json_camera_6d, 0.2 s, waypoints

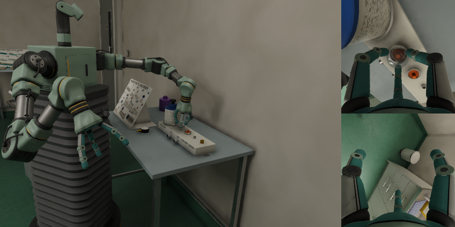R -223 131 765, 45 89 7, 46 -17 -87, 142, tips 0 -82 147, 71 41 147, -71 41 147. L 65 60 1391, -13 88 45, 93 -4 37, 45, tips 0 29 146, 27 -16 146, -27 -15 146. Base. Camera 547, 5 -96 -29
{"right": {"position": [-0.223, 0.131, 0.765], "rotation": [0.761, -0.427, 0.489, 0.463, -0.170, -0.870], "gripper": 0.142, "thumb": [0.000, -0.082, 0.147], "index": [0.071, 0.041, 0.147], "middle": [-0.071, 0.041, 0.147]}, "left": {"position": [0.065, 0.060, 1.391], "rotation": [-0.345, -0.464, 0.816, 0.929, -0.045, 0.367], "gripper": 0.045, "thumb": [0.000, 0.029, 0.146], "index": [0.027, -0.016, 0.146], "middle": [-0.027, -0.015, 0.146]}, "base": [0.000, 0.000, 0.000]}

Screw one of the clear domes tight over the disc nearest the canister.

{"right": {"position": [-0.223, 0.131, 0.766], "rotation": [0.761, -0.427, 0.489, 0.463, -0.170, -0.870], "gripper": 0.142, "thumb": [0.000, -0.082, 0.147], "index": [0.071, 0.041, 0.147], "middle": [-0.071, 0.041, 0.147]}, "left": {"position": [0.065, 0.060, 1.392], "rotation": [0.263, -0.403, 0.877, 0.954, 0.242, -0.175], "gripper": 0.030, "thumb": [0.000, 0.019, 0.143], "index": [0.015, -0.007, 0.141], "middle": [-0.014, -0.008, 0.141]}, "base": [0.000, 0.000, 0.000]}
